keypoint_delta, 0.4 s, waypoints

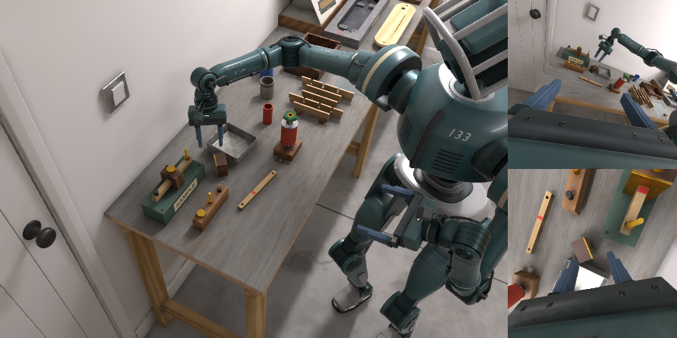R -129 1034 1012, 4 97 -24, -100 3 -5, 52. L 280 855 626, -75 31 59, 56 -20 81, 110. Base. Camera 1149, 0 75 66, 100 -1 0

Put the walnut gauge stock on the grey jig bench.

R518542553515451410517445392 L500500500 B500500500
